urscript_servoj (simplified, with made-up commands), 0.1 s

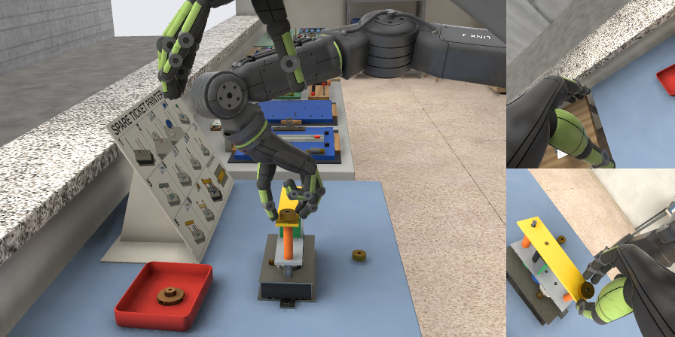R joints 99 20 -111 57 117 -116 -164, 503 -212 152, 0 0 -100, -94 -33 0, 31, tips 15 24 125, 23 69 125, 6 70 125, -10 40 66, -21 39 60. L joints 111 20 -73 80 -107 98 -124, 551 67 410, 0 0 -100, -100 0 0, 96, tips 15 12 123, 21 -106 124, 4 -106 125, -13 -107 122, -28 -104 102. Torso joints 416. Base. Camera 503 619 513, 6 -94 -33, -100 -5 -3
right: servoj([1.7286, 0.3464, -1.9377, 0.9910, 2.0417, -2.0176, -2.8617])
right: rq_move(172)
right: set_thumb([0.015, 0.024, 0.125])
right: set_index([0.023, 0.069, 0.125])
right: set_middle([0.006, 0.070, 0.125])
right: set_ring([-0.010, 0.040, 0.066])
right: set_little([-0.021, 0.039, 0.060])
left: servoj([1.9401, 0.3556, -1.2690, 1.3897, -1.8662, 1.7173, -2.1694])
left: rq_move(0)
left: set_thumb([0.015, 0.012, 0.123])
left: set_index([0.021, -0.106, 0.124])
left: set_middle([0.004, -0.106, 0.125])
left: set_ring([-0.013, -0.107, 0.122])
left: set_little([-0.028, -0.104, 0.102])
set_torso([0.416])
set_base([0.000, 0.000, 0.0000])

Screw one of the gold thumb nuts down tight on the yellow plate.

right: servoj([1.7270, 0.3473, -1.9365, 0.9868, 2.0476, -2.0152, -2.8366])
right: rq_move(200)
right: set_thumb([0.015, 0.030, 0.125])
right: set_index([0.023, 0.065, 0.125])
right: set_middle([0.006, 0.065, 0.125])
right: set_little([-0.022, 0.039, 0.059])
set_base([0.000, 0.000, -0.0003])
